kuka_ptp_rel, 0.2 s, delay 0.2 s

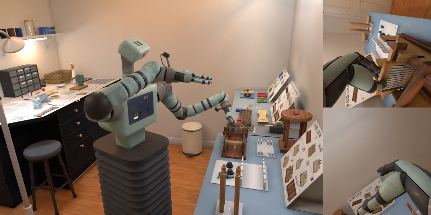R joints 101 61 -55 129 -151 77 -43, 421 15 582, 31 92 -22, 94 -34 -7, 81, tips 13 -10 103, 18 89 104, 3 90 105. L joints -4 38 47 92 116 -109 -73, 340 566 153, 56 19 -80, -36 93 -3, 7, tips 13 -26 105, 21 -46 106, 6 -47 106. Torso joints 338. Base. Camera 948 -880 818, -61 73 -33, 78 62 -6

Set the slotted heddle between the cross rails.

R: PTP_REL {A1 -0.01, A2 -0.04, A3 -0.02, A4 -0.05, A5 -0.01, A6 -0.02, A7 -0.01}
L: PTP_REL {A1 -0.15, A2 -0.58, A3 0.05, A4 -0.18, A5 -0.37, A6 0.15, A7 -0.75}
L: GRIP(0.0)
